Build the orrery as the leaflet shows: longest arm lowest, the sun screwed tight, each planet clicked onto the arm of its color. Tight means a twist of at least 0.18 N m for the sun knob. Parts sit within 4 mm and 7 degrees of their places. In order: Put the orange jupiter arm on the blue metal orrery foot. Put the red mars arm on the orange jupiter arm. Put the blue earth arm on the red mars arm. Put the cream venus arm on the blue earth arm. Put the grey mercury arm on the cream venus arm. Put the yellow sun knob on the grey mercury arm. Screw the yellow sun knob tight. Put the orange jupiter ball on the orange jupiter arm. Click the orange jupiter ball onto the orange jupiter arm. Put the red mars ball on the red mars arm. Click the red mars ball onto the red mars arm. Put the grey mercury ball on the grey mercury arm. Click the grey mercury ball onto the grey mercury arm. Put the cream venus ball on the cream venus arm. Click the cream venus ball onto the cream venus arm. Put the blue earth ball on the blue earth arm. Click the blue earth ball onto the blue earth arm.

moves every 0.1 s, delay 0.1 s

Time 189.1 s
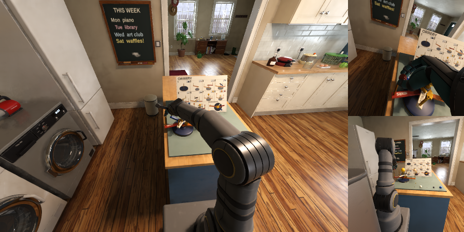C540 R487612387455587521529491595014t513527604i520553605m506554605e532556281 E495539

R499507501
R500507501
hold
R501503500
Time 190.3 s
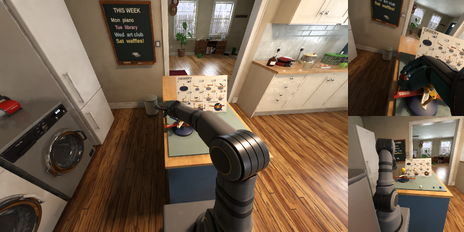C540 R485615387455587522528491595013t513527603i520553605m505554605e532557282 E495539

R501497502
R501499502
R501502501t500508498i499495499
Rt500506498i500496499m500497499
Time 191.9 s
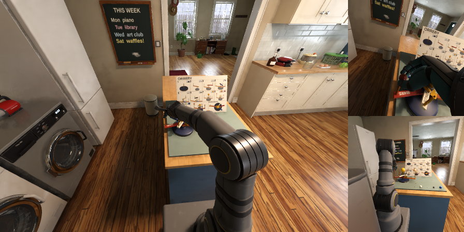C540 R485616387455587521529491595014t513527604i520553605m505554605e532557283 E495539

hold
hold
Rt500504499i500498499m500498499
Rt500499500i500499500m500499500
Ri500501500m500501500
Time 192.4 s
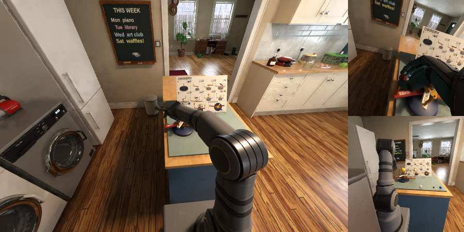C540 R485616387455587521529491595014t513526604i520553605m505554605e532557283 E495539

Rt500499500i500502500m500502500
R500499501499500498500t500498500i500503500m500503500
R500497501498500495500
R500495501495500492500
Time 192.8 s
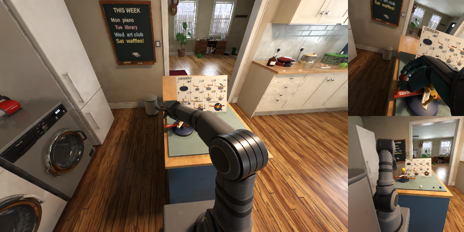C540 R485616387456587521529491595018t512524604i520555605m505556605e532557283 E495539

R499493500493501488500t500499500i500502500
R499492500491501485500t500498500
R499491501490501483500t500498501
R499491501490501483500m501501500
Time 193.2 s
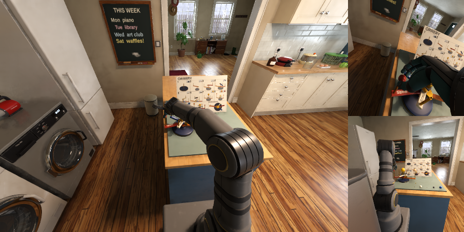C540 R485615387465592516528494596021t512523604i521557605m505557605e530558285 E495539

R499491501491501484500
R499493500492501487500
R500495500494501490500t500503500i499498500m500497500
Rt500506500i499495500m500495500
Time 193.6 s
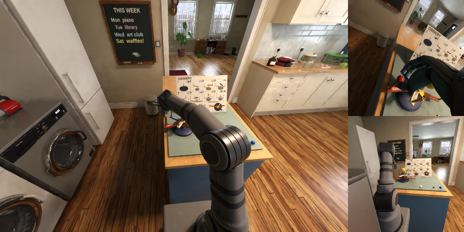C540 R485613387481598507529498596024t512521605i521557605m506558605e528560290 E495539

R501498501498500496500
Rt500505500i500495500m500495500
Rt500505500i500495500m500495500
R500500500500500500500i500495500m500495500
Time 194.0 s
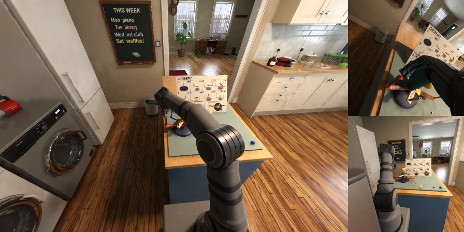C540 R486612387487599504529500596013t512527605i520553605m506553605e526561292 E495539

Rt501503499i500499500m500499500
R500504500t501508498i500497499m499497499
R501508500t500502500i500499500m500499500
R501512500t500505498i500497499m500497499
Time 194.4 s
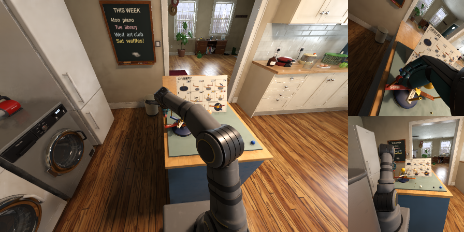C540 R485612387487599504529500596004t513532604i520549605m505549605e526562292 E495539

R501513500t501508497i499495499m500495498e503501503
R499512500t499497501i500500501m500500501
Ri500501501m500501501
R498508500t500501499i500499499m500499500
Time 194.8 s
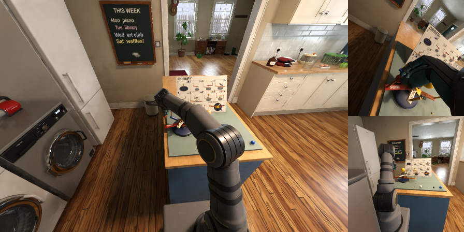C540 R486614388486599505529499596000t513534603i520547605m505547604e527562292 E495539

R498504500t500504499
R498500500t500500499i500501499m500502500
R499498500t500493500i500506500m500507501
R499497500t500488501i501509500m500510501
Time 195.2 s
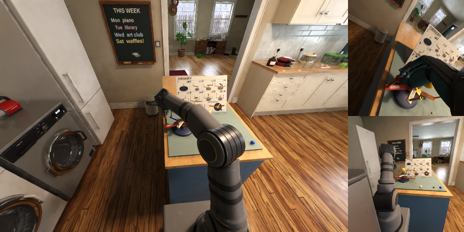C540 R486613387487599505529499596001t513534603i520548605m505548604e527562292 E495539

Rt500487502i500510501m500510502
Rt500492501i500506501
Rm500502500
R500502501
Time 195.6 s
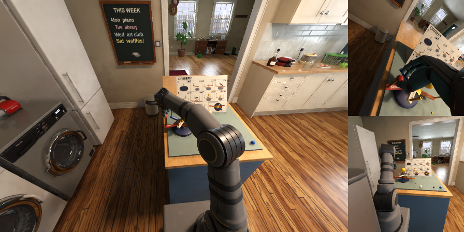C540 R486613387487599504529500596023t513522605i520557605m505558605e527562292 E495539

R500506501
R499509501
R499509501t500504500i500496500m500498500
R500507501t500506500i500494500m500496500
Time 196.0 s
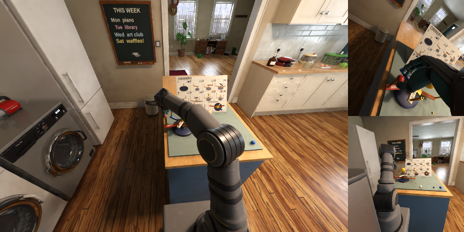C540 R485614387487599504529500596024t513521605i520558606m505558605e527562292 E495539

Ri500494500m500496500
Rt500505500i500494499m500496500
R501500500t499500500i500498499m500496500
R501499500t500501499i500498499m501500500
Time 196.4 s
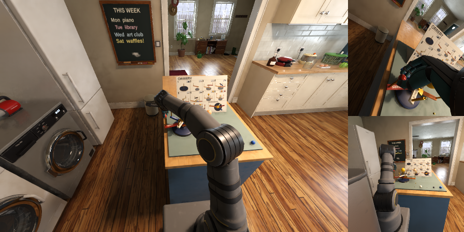C540 R485616387487599504529500596015t513525605i521552605m505553605e527562293 E495539

R501497500t500506498i499496499m500499499
Rt501512496i499493498m500497498
Rt501515496i498492498m499494498
Rt501513496
hold
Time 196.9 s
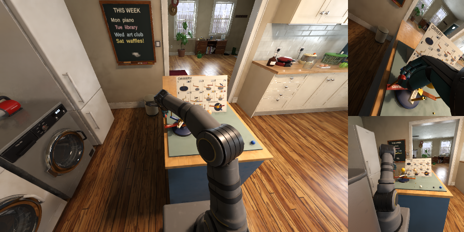C540 R485615387487599504529500596011t513528604i520551605m505553605e527562293 E495539

Ri499493498
Rm500495498
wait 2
Rt501506499i499496499m500497499
Rt499500500i499500500m499500500
Rt500499500i500501500m500501500
R501499500t500499500i500502500m500502500
R501494500t500498500i500502500m500503500
R502488500t500498500i500503500m500503500
R503479500t500495500i500506500m500504500
R503472499
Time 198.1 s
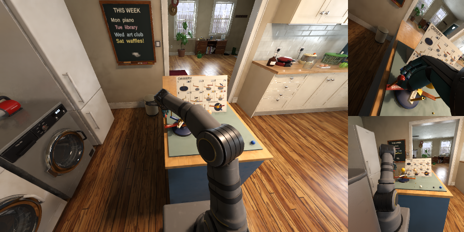C540 R485614387487599504529500596017t512525604i520554606m505556605e527562292 E495539

R503470499m501502500
R502473499
R501481500
Rt500499500
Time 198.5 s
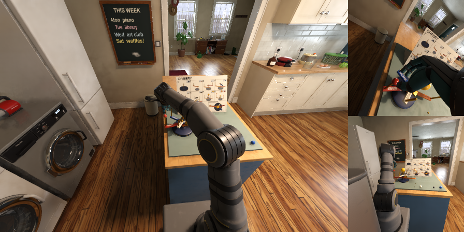C540 R486606387487599504529500596025t512521604i521559606m505559605e527561292 E495539

hold
R501498500
hold
hold
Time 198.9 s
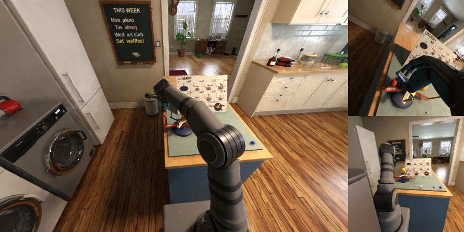C540 R486603387487599504529500596026t512520604i521559606m506559605e527561292 E495539

hold
B501500500
B508501501
B518502502
B524503503
B518502502
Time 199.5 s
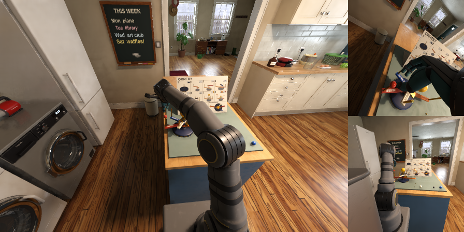C540 R486603387487599504529500596026t512520604i521559606m506559605e527561294 E495539

hold
hold
hold
hold
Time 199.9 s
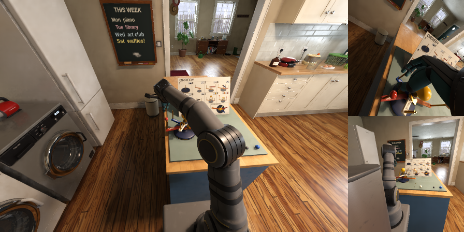C540 R486603387487599504529500596026t512520604i521559606m506559605e527561292 E495539

hold
hold
R510498499t500499500m500501500
R520497498501501501500t500498500i499502499m500502500
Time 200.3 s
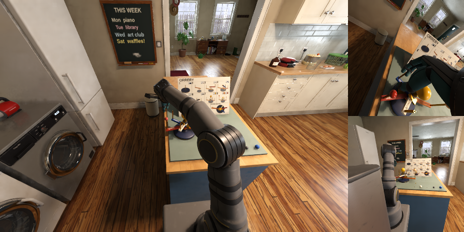C540 R486603387487599504529500596026t512520604i521559606m506559605e527561292 E495539

R537494496502502502500
R552492494503503504500i500501500
R564490493503503504500
R571489492503504505500
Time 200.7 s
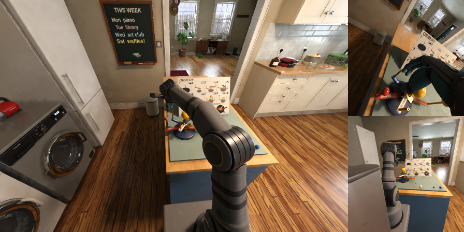C540 R494602386485599506530499595029t512519604i520561605m506561605e530559287 E495539

R574489491503504505500
R576489491503504505500
R576488491504504505500
R577489491504504504500
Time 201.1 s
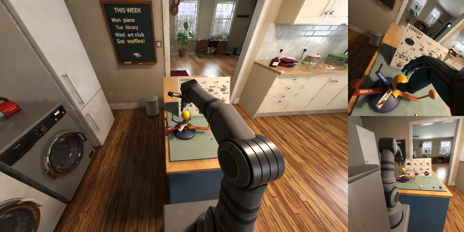C540 R517599384480597510534497594029t512518604i520560605m506561605e536554275 E495539

R577491490504505504500
R577495488504505504500
R575502486504504505500
R574509483503504505500
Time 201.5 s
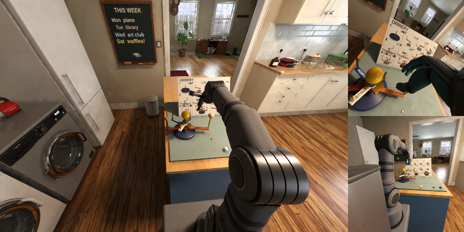C540 R537596381476596515538495592029t512518604i520560605m506561605e537553271 E495539

R571516480503504505500
R569523477503504504500
R566529474503504504500
R563534472504504504500
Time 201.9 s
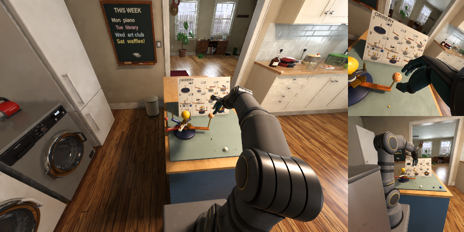C540 R558600376472594519542494591029t512518604i520560605m506561605e538553268 E495539

R561538471503503504500
R559540471503503504500
R558541471503503503500
R558541471503503503500
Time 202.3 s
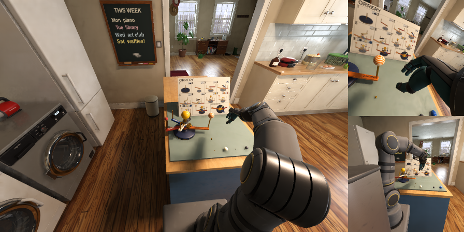C540 R576610368469592523545493589029t512518604i520560605m506561605e541553268 E495539

R558541470503504503500
R558541470503504504500
R558541470503504504500
R557542471503503504500
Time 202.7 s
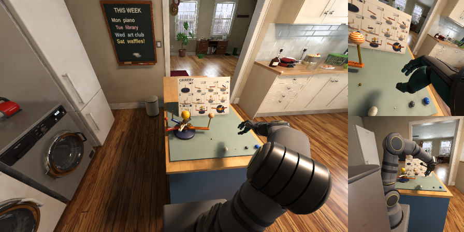C540 R595624358466590528549492587029t512518604i520560605m506561605e549555273 E495539

R553543473503503503500
R546543477503503503500
R532539484
R517533492
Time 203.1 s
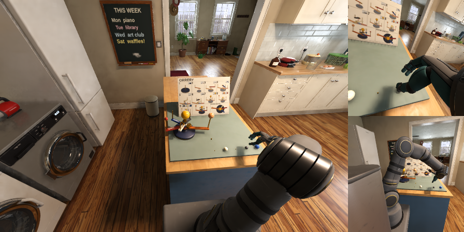C540 R609635351463588531552491585029t512518604i520560605m506561605e557559277 E495539

R506522498
R501513500
hold
hold
